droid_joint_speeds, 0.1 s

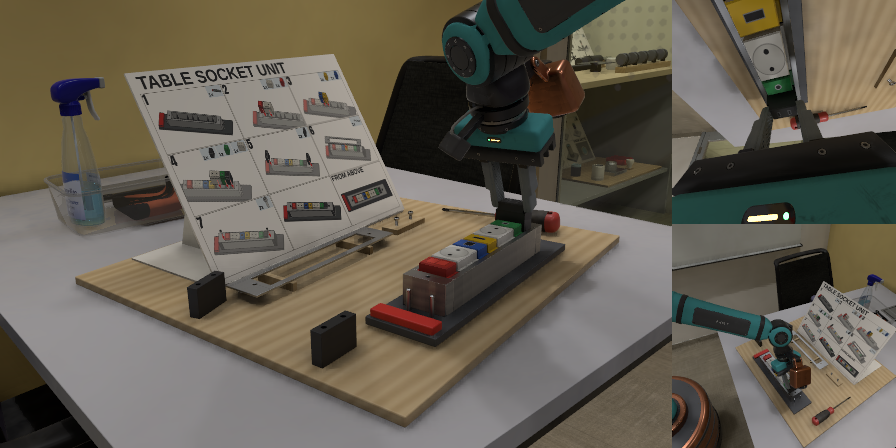R joints 1 7 105 -24 58 70, 749 -85 102, 20 -34 -92, 87 50 0, 34. Camera 61 414 335, 90 -32 -30, -35 -94 -3

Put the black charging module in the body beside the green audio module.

[0.00, 0.03, 0.08, -0.03, -0.11, 0.06, 1.00]
